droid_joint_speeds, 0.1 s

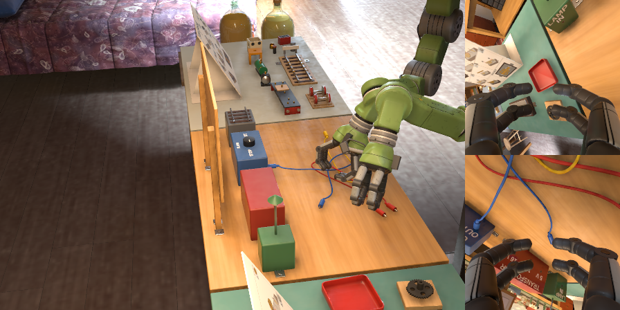R joints -45 -8 33 84 131 102 54, 470 92 77, 49 7 -87, -65 69 -31, 28, tips 18 -22 131, 18 22 131, -18 22 131, -18 -22 131. L joints 12 -33 59 91 10 -105 74, 476 381 171, 38 48 -79, -41 -68 -61, 28, tips 18 22 131, 18 -22 131, -18 -22 131, -18 22 131. Torso joints 750. Base. Camera 853 1419 970, -7 -85 -51, -99 12 -5

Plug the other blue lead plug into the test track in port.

[0.01, 0.07, 0.04, -0.12, 0.06, 0.20, -0.32, 0.78, 0.000, 0.000, 0.000, 0.000, 0.000, 0.000, 0.000, 0.000, 0.000, 0.000, 0.000, 0.000, 0.00, 0.00, 0.00, 0.00, 0.00, 0.00, 0.00, 0.78, 0.000, 0.000, 0.000, 0.000, 0.000, 0.000, 0.000, 0.000, 0.000, 0.000, 0.000, 0.000, 0.000, 0.000, 0.000, 0.00]
